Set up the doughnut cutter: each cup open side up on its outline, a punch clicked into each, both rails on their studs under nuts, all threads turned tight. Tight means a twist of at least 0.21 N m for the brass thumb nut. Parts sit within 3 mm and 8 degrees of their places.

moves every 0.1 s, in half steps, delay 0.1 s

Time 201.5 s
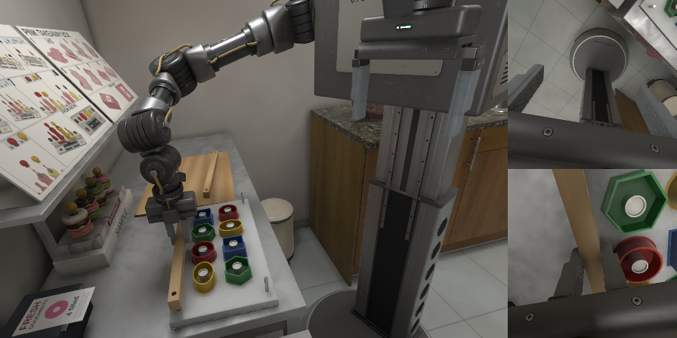C526 R444612386500600500599500517021e445517441 L546529338500600500439500579110e577422297

hold
R500508500
R500518500
R501524498
R500522500500500500500
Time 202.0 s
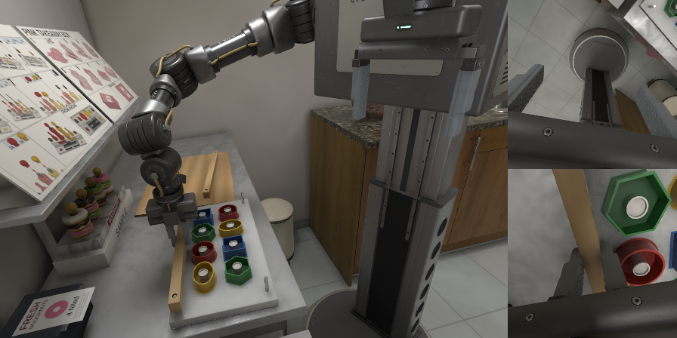C526 R444614386500600500599500517021e445518440 L546529338500600500439500579110e577422297

R500514500
hold
hold
R502500501500500500510
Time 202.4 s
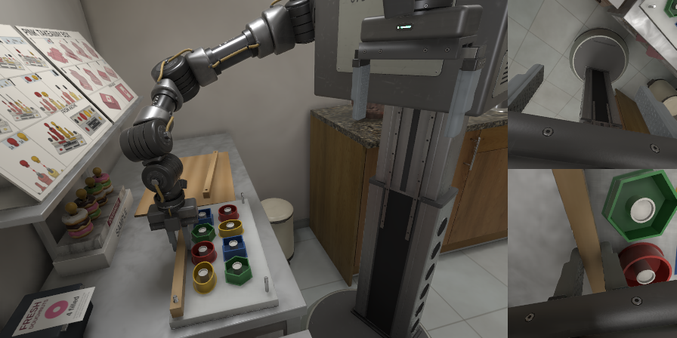C526 R444617386500600500599500517021e446520440 L546529338500600500439500579110e577422297

R500500500500500500505
hold
hold
R501498498
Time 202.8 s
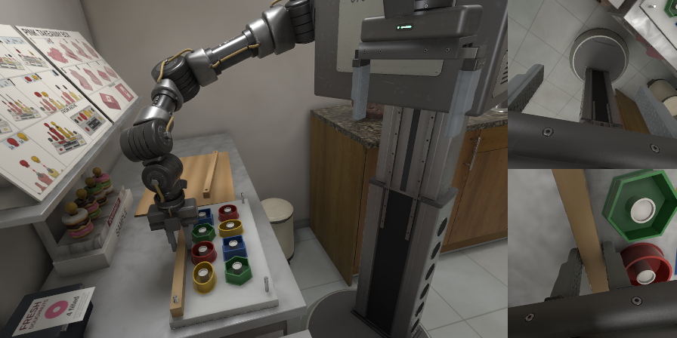C526 R444617386500600500599500517026e446520440 L546529338500600500439500579110e577422297

R503488500
R502478501
R499460502
R499450504
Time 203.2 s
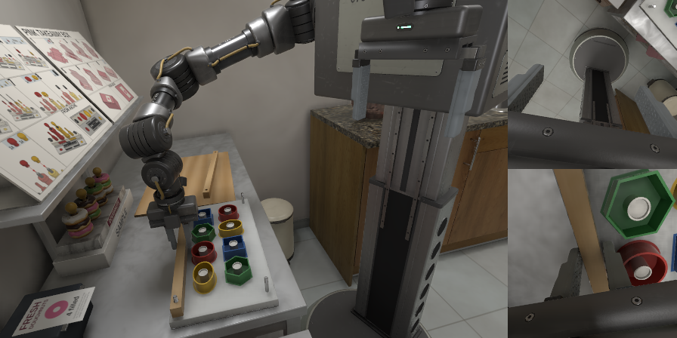C526 R444615386500600500598500517026e446519440 L546529338500600500439500579110e577422297

R500452521
R504466548500502500508
R503482581e489482575
R502490603500504500500e493484599
